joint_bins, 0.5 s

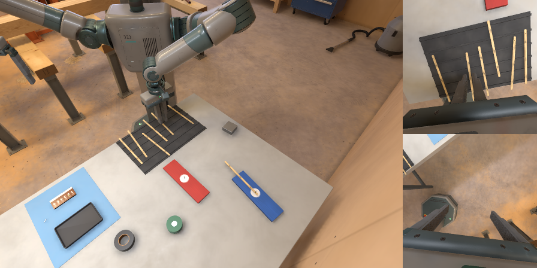R joints -4 119 22 113 -56 93 -149, 420 -459 1087, 0 0 -100, 0 -100 0, 128. L joints 124 24 -122 121 -70 61 120, 482 88 893, 0 0 -100, 59 -81 0, 15. Torso joints 580. Base. Camera 1165 210 1608, -63 5 -77, 8 100 0

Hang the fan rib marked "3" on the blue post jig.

128 128 128 128 128 128 128 255 119 125 122 129 116 121 135 30 128 128 128 128
